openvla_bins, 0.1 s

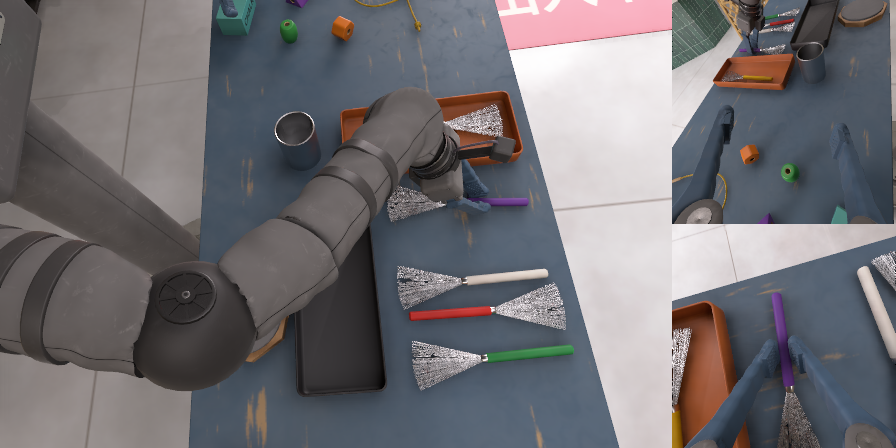R 232 -40 710, 61 32 73, -5 93 -37, 13. L -131 -407 737, 54 81 22, -81 43 40, 124. Camera 1484, -11 -36 -93

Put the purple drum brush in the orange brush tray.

127 125 120 128 128 128 0 128 128 128 128 128 128 255
